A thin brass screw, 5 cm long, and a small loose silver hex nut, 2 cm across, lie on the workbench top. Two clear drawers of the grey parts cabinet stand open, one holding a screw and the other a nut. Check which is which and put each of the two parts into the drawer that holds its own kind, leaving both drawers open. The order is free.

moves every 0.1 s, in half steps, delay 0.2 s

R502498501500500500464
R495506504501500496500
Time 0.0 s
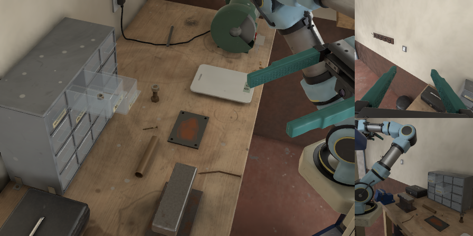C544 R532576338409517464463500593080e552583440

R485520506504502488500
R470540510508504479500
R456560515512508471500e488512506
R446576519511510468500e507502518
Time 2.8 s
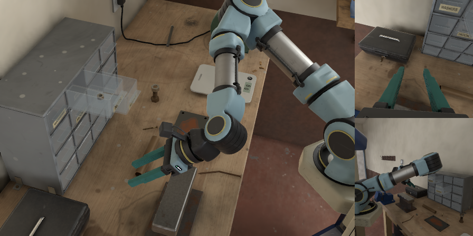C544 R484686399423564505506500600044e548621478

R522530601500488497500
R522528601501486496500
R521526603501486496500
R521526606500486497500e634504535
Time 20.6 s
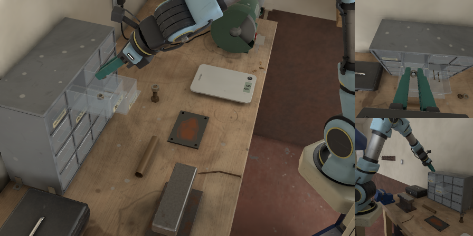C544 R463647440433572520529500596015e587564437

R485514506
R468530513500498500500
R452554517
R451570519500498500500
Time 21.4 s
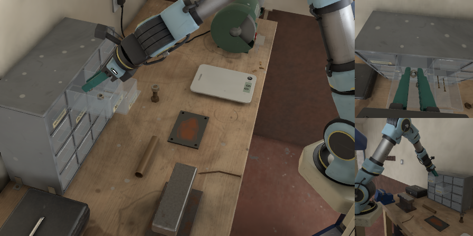C544 R452662444433572519528500596015e572572445

R501514498
hold
hold
hold
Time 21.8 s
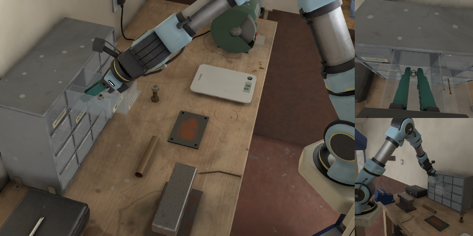C544 R451669444433572519528500596015e568575445

R502498501500500500513
hold
hold
hold
hold
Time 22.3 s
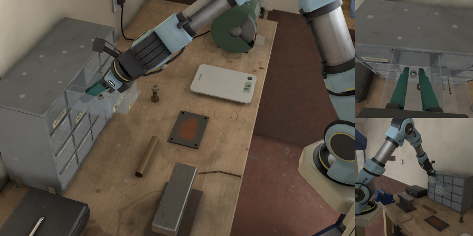C544 R451669444433572519528500596026e568574445

hold
R507484498
R515466496
R525446494
R533430490
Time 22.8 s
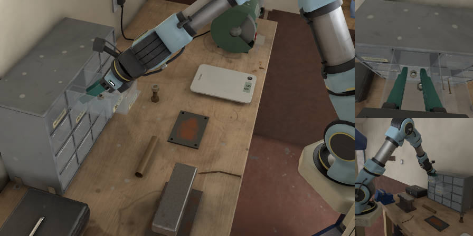C544 R451668444433572519528500596028e569574445

R545422486
R555424483
R564432481500498503500
R570448480502498504500
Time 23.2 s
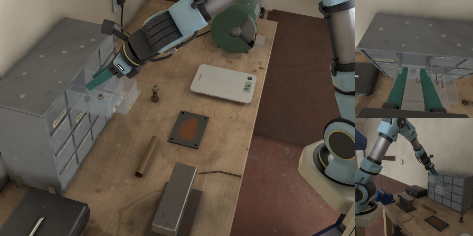C544 R458654442433572519528500596028e580567440

R555470483
R533488490500500503500
R519494494
R519492494
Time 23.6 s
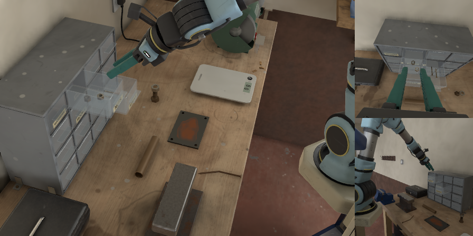C544 R471643438432570520527500596028e596560427

R521492496
R519492494500500503500
R520498493502500501500e512494444
R520502493e508496436
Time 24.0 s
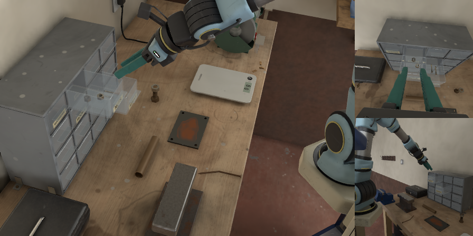C544 R476642437431570519527500596028e601558421

R519492494500500503500e513498442
R517488498e516498465
R515488494500500503500e519498482
R515490496e519500492
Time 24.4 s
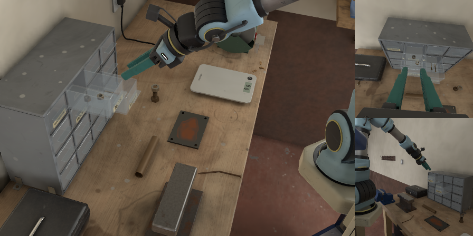C544 R479642436430569520527500596028e603557410

R514494498e517500498
R513496500499500502500e514500498
R511496498e512498497
R511494498e514498495
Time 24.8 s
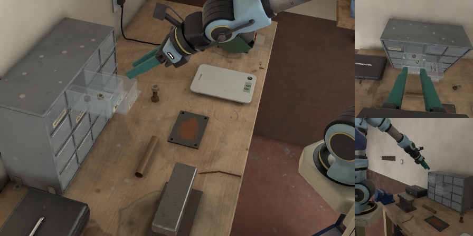C544 R482640435429568520527500596028e607557407

R511494498e514500495
R512496497
R512498497
R512496497502500501500
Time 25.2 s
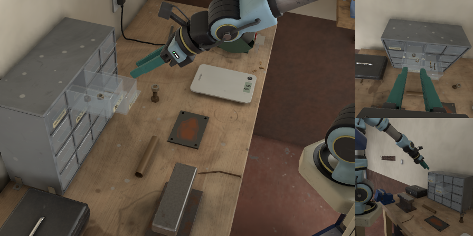C544 R485640435429567520527500596028e609557406

R519494494
R525492494
R519494494
R508498499
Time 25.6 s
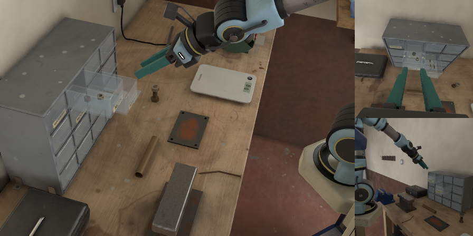C544 R488639434429567520527500596028e613557405

R502500501
hold
hold
hold
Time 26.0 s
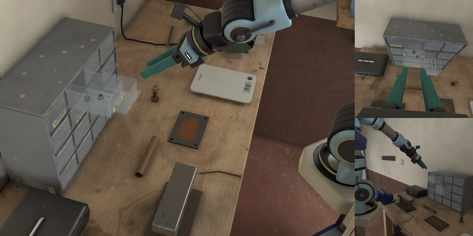C544 R490638433429567520527500596028e616557404

hold
hold
hold
hold
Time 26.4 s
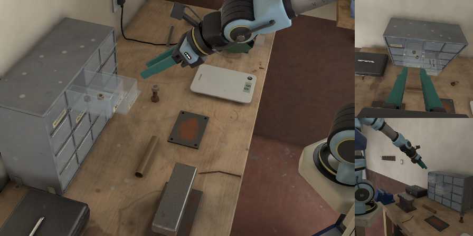C544 R490638433429567520527500596028e615557404

hold
hold
hold
hold
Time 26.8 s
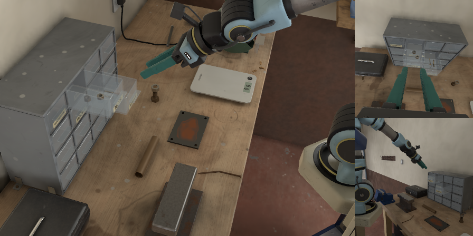C544 R490638433429567520527500596028e615557404

done
